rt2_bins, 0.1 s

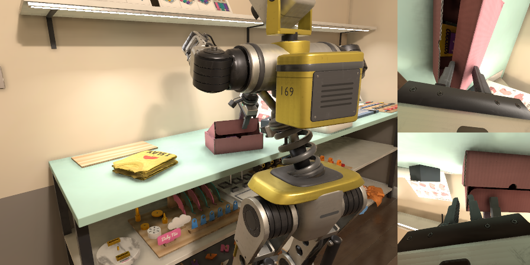R 402 -184 105, 97 -8 -24, 1 96 -27, 21. L 472 -109 124, 52 -7 -85, 84 -12 52, 40. Base. Camera -575 496 387, 91 -34 -24, -36 -93 -4

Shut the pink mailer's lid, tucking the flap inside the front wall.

0 127 126 127 114 129 134 206 126 129 125 129 134 128 139 128 128 128
